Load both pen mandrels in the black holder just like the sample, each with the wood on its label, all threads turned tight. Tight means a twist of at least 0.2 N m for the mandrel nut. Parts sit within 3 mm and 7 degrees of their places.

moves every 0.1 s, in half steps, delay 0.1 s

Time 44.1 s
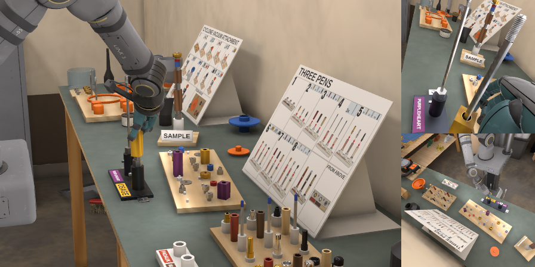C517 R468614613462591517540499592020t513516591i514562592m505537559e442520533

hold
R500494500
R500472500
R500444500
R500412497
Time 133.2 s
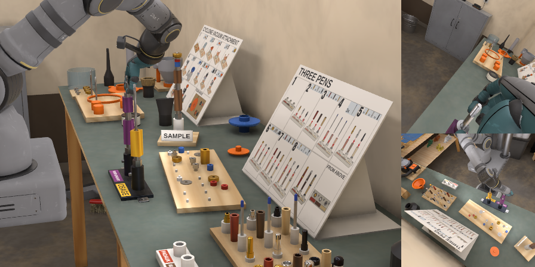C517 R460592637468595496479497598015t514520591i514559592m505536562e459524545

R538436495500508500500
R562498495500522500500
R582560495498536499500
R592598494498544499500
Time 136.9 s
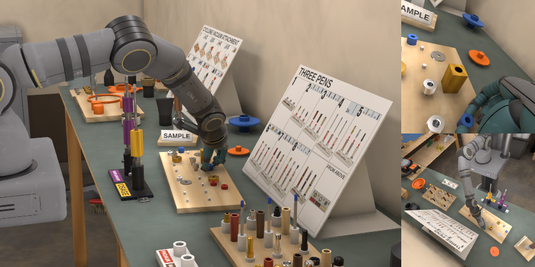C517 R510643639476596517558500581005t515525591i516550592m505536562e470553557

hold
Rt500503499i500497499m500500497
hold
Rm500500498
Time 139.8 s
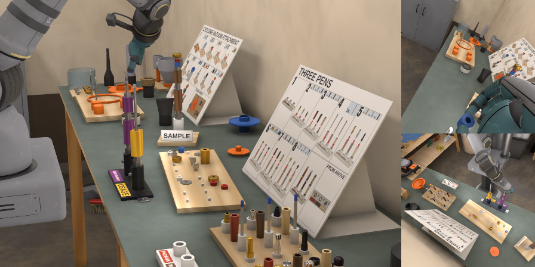C517 R463581639471596504505498600005t515526590i515549592m505536557e448514542

R491500491
R483502486
R483504486
R490506490
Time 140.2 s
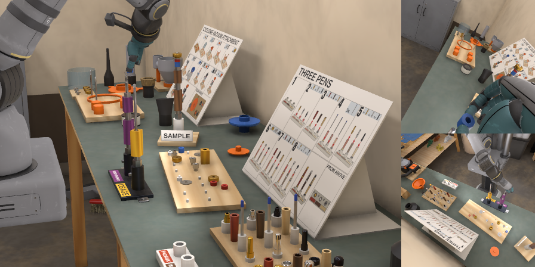C517 R462581638471596504505498600005t515526590i515549592m505536557e448514541

R497510498
R501512498
R501510498
hold
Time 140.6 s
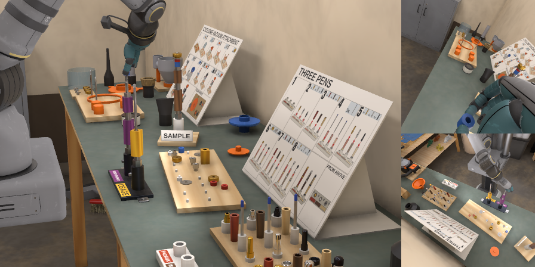C517 R460583637471596504505498600005t515526590i515549592m505536557e447513541

hold
hold
R500512500
R500526500
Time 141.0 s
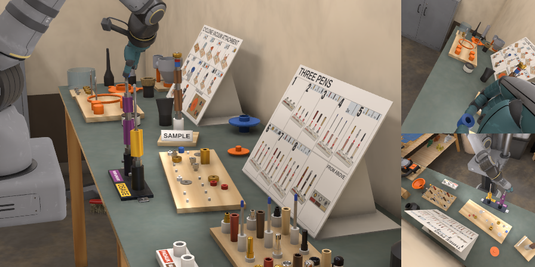C517 R460583637471596504505498600005t515526590i515549592m505536557e448514541

R500540500
R501544498
R501538498
R501528498
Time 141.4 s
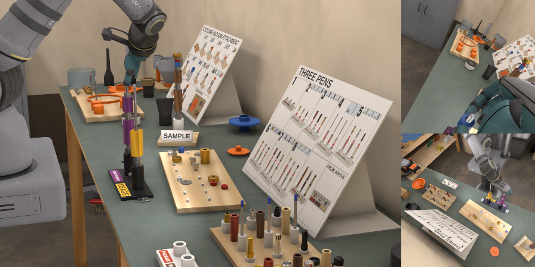C517 R460590637471595504505498600005t515526590i515549592m505536557e450515542

R501516498
hold
hold
hold
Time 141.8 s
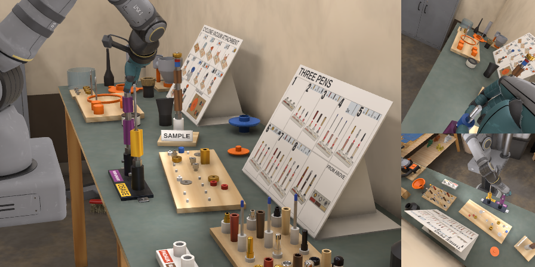C517 R460593637471596504505498600005t515526590i515549592m505536557e451517542

Rt500501500
Ri500499500
R501500498t500499500i500501500
Rt500499500
Rt500498500i500502500
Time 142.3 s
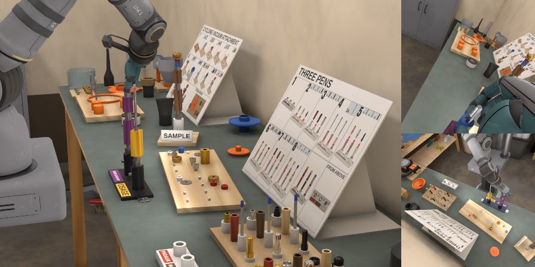C517 R460593637471596504505498600006t514525590i515550592m505536557e451517542

Rt500497500i500503499
Rt499494500i499507500m500500501
Ri499508500m500500503
Rt500498500m500500504
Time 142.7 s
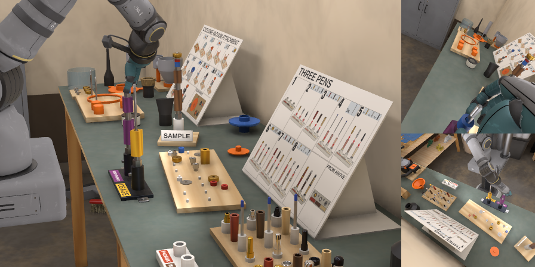C517 R460593637471596504505498600015t514519590i514557592m505536558e451517542

hold
Rm500500502
R500498500
R500492500
R500470500
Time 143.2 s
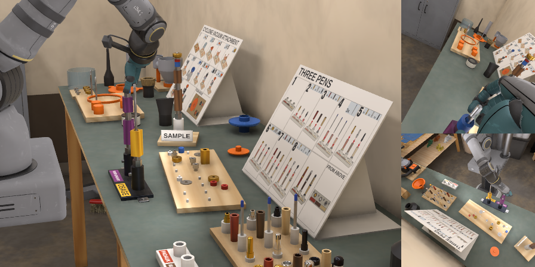C517 R460593637471596504505498600016t514519590i514560592m505536562e451517542

R502444497
R516430487500502500500
R537438475500506500500
R561486462500512500500
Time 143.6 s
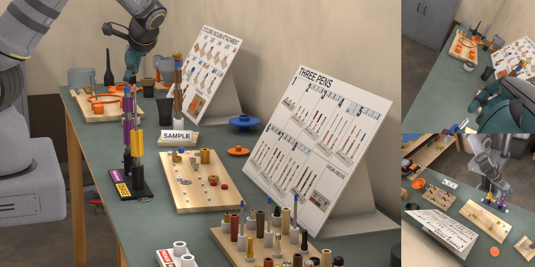C517 R461584636471596504506498600016t514519590i514560592m505536562e448514541

R576538451500518500500
R587576446498524499500
R590592442498526499500
R589594443497528498500
